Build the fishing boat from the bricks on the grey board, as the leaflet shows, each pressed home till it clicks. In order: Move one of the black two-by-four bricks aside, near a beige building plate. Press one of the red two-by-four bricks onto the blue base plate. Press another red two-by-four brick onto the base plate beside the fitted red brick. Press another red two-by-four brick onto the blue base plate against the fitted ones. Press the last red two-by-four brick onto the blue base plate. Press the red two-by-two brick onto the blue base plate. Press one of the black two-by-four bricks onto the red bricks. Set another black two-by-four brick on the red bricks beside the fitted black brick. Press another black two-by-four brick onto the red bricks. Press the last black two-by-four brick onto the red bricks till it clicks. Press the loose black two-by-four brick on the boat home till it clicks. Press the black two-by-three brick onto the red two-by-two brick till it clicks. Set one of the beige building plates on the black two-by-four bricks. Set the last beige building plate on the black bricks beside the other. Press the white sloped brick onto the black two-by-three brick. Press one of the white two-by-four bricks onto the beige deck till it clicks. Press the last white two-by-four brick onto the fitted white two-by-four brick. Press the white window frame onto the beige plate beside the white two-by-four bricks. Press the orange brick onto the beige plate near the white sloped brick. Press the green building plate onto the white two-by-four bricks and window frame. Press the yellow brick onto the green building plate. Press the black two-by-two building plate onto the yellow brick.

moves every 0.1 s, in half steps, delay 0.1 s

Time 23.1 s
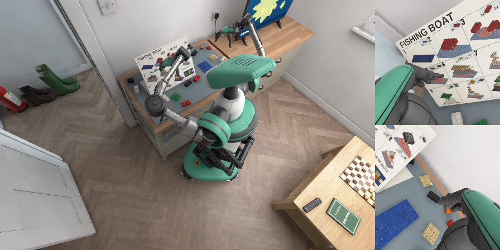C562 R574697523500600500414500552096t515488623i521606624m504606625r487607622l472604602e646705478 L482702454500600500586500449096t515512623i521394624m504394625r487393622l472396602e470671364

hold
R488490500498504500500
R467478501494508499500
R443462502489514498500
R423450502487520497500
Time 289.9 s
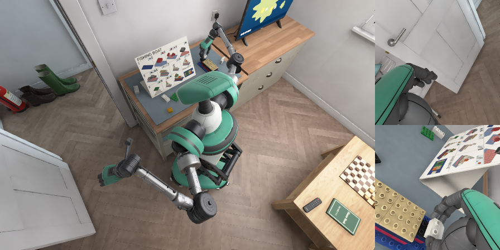C562 R546739540500600499423499436027t515526624i523568626m506568625r490542556l478542550e593703484 L433697287500600500599500511096t515512623i521394624m504394625r487393622l472396602e525685254

hold
R500500500500500502500t502515496i499492497m500492497r500501500l500500501
R498502502499500513500t503527491i499486495m499486495r500501501l501500501
R499506504496500521500t504536485i498481493m499482492
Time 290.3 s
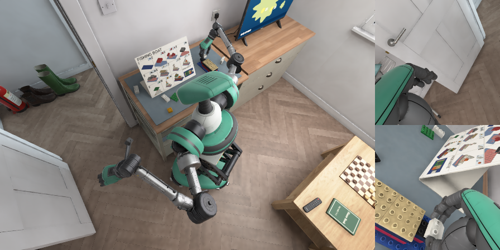C562 R545739540498600500423499436027t515526624i523568625m506568625r490543556l478542551e593703483 L433697287500600500599500511096t515512623i521394624m504394625r487393622l472396602e525685254

R501514504495500517500
R500520502t504537484m500482493r500500499
R498518500i498481494
R500512500
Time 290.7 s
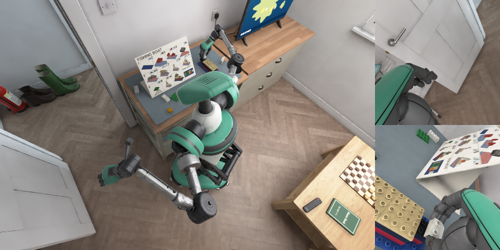C562 R545743541489599497424489436025t515527624i524567625m507567625r490543557l479542551e593704483 L433697287500600500599500511096t515512623i521394624m504394625r487393622l472396602e525685254

R500506500
R500504500
hold
hold
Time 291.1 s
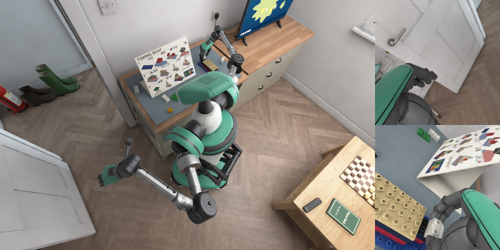C562 R545744540488599497424489436025t515527624i525567625m507568625r490543556l479542551e593704483 L433697287500600500599500511096t515512623i521394624m504394625r487393622l472396602e525685254

R496504501
R494504501
R490504502
R490504502500500498500
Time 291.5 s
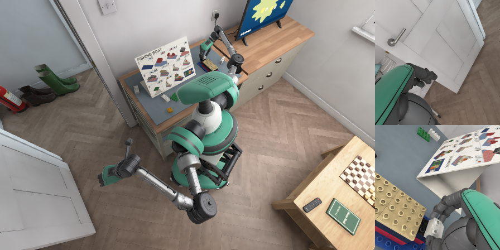C562 R544744541489599497424490436025t515527624i525567625m507568625r490543556l479542551e593704483 L433697287500600500599500511096t515512623i521394624m504394625r487393622l472396602e525685254

R492504500499500494500
R492504500500500488500
R494506499499498486500
R494510499497498486500
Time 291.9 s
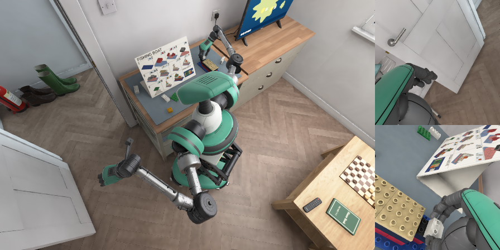C562 R543744541495600497423494436025t516527624i525567625m507567625r490543556l479542551e591705484 L433697287500600500599500511096t515512623i521394624m504394625r487393622l472396602e525685254

R496516501498500490500t505536485m498482492
R496522501
R498526500
R498532500t504537484
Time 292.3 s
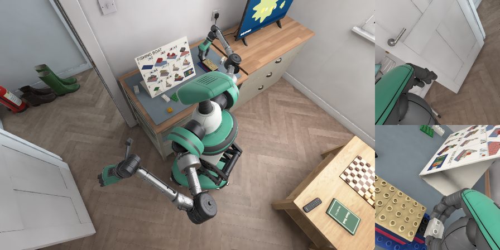C562 R543745540499600497423498436024t516526624i525565625m506566624r490543556l479542551e589706485 L433697286500600500599500511096t515512623i521394624m504394625r487393622l472396602e525685254

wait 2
R497528505
hold
R497528505
hold
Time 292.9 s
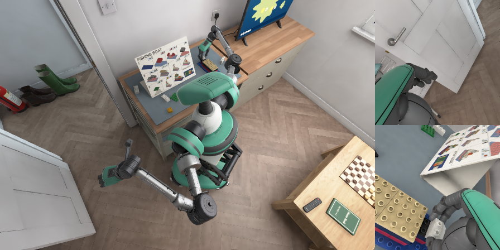C562 R543745540499600497423498436024t515526624i525564624m506566623r490543556l479542551e589706485 L433697286500600500599500511096t515512623i521394624m504394625r487393622l472396602e525685254

R497526505
R498518502
R500508502500500500500
R500504502
R500500500t503529489i497488496m500487495
Rt501510498i499496499m500495499
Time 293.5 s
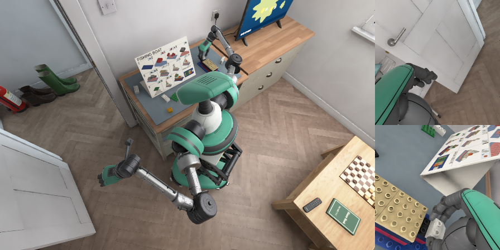C562 R543745540499600497423498436025t514526624i525564625m505566624r490543556l479542551e591705484 L433697287500600500599500511096t515512623i521394624m504394625r487393622l472396602e525685254

Rt500499500i500501500m500500499
Rt500499500m500501500
Rt500499500i500501500m500501500
Rt500499500i500502500m500502500
